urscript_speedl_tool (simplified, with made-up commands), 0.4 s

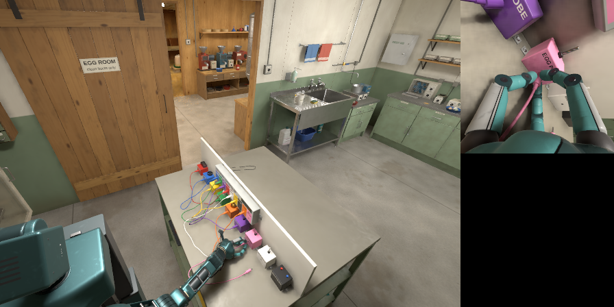R 106 1054 685, 82 29 49, 57 -47 -67, 7, tips 0 -9 150, 12 7 151, -10 6 151. Base. Camera 1943, 2 56 83, 100 -3 0

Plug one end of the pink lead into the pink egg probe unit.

speedl(in_tool([0.002, 0.002, 0.008, 0.00, 0.00, 0.00]), a=5)
rq_move(200)
set_thumb([0.000, 0.015, -0.015])
set_index([-0.015, -0.008, -0.020])
set_middle([0.015, -0.008, -0.023])
set_base([0.000, 0.000, 0.000])
